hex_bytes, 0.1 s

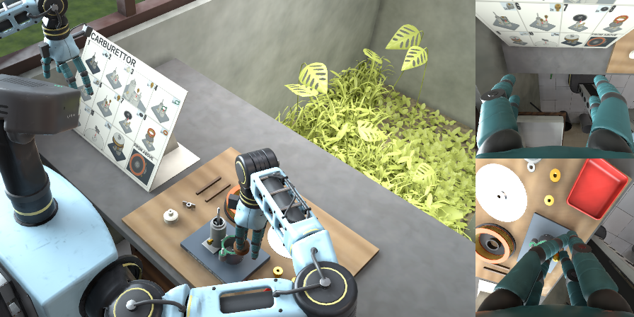R 67 914 704, 0 100 1, -30 1 -95, 0, tips 19 16 127, 19 26 141, -19 15 140, -19 -11 140. L -393 780 1078, 0 100 0, 73 0 -69, 112, tips 19 66 131, 19 -66 131, -19 -66 131, -19 66 131. Base. Camera 1054, 3 69 72, 100 -4 0

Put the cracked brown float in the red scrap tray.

8D78A98587FA8028FEFFF8008008008008008008007EB8028008008007FE8077FC800800800000800800800800800800800800800800800800800800800
